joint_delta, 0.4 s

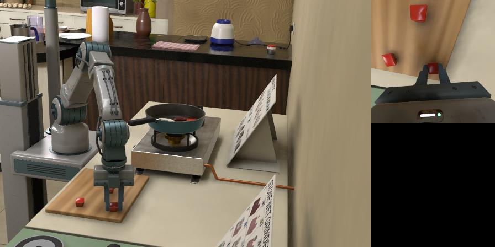R joints 45 42 -13 79 9 60 11, 420 -481 29, 0 0 -100, 94 34 0, 25. Torso joints 390. Base. Camera 862 -1668 719, -19 93 -32, 98 22 4

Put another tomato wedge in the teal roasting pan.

R497487498495497518503491 B500500500
